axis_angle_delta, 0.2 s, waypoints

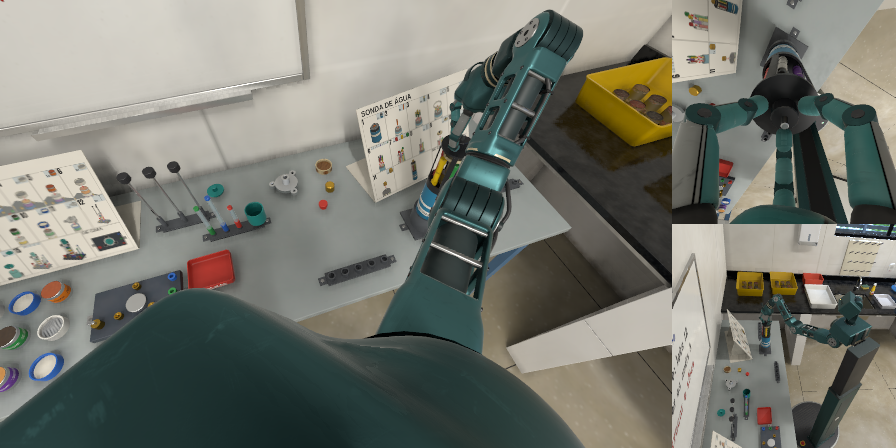R 645 183 1154, 0 -1 -100, -51 -86 1, 35, tips 0 -27 151, 22 13 151, -22 13 151. Base. Head 43 57. Camera 81 47 1593, 40 37 -84, 68 -74 0

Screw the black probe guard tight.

position: 0.1 -0.1 0.0; rotation: 0.00 0.00 1.00 26.0; gripper: 3.0; thumb: 0.0 0.4 -0.1; index: -0.5 -0.3 -0.2; middle: 0.5 -0.3 -0.2
